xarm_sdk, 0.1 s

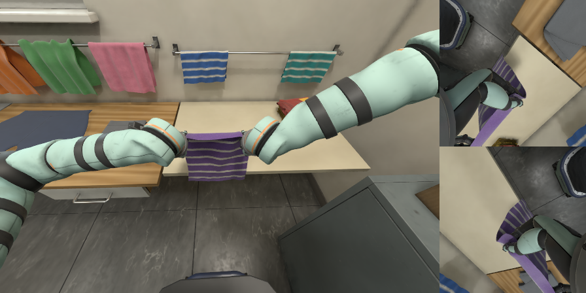R 547 -103 941, 97 13 -20, -20 -3 -98, 0, tips 13 33 105, 18 44 106, 4 41 106. L 548 87 941, 97 -14 -20, 20 -3 98, 0, tips 12 -31 105, 19 -42 105, 7 -40 106. Base. Head -3 34. Camera 205 -4 1271, 67 -4 -74, -5 -100 1
right.set_servo_cartesian([547.4, -102.5, 940.7, -101.8, -0.2, -82.1])
right.set_gripper_position(0)
right.move_thumb(13.5, 33.4, 105.4)
right.move_index(18.2, 43.5, 105.9)
right.move_middle(3.9, 41.2, 106.0)
left.set_servo_cartesian([548.0, 86.8, 941.2, 101.8, 0.0, 81.8])
left.set_gripper_position(0)
left.move_thumb(12.3, -30.8, 105.5)
left.move_index(18.6, -41.7, 105.4)
left.move_middle(6.6, -40.1, 105.8)
base.move(0.0, 0.0, 0.0)
head.move(-2.9, 34.4)

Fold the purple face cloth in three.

right.set_servo_cartesian([562.5, -102.0, 929.7, -103.8, 0.2, -82.1])
right.move_thumb(15.3, 56.2, 95.7)
right.move_index(16.1, 28.2, 98.8)
right.move_middle(4.2, 33.4, 101.7)
left.set_servo_cartesian([563.2, 87.4, 930.0, 103.8, 0.2, 81.8])
left.move_thumb(14.6, -53.9, 96.4)
left.move_index(15.7, -26.8, 98.4)
left.move_middle(4.5, -32.7, 101.8)
base.move(-0.2, 0.0, 0.0)
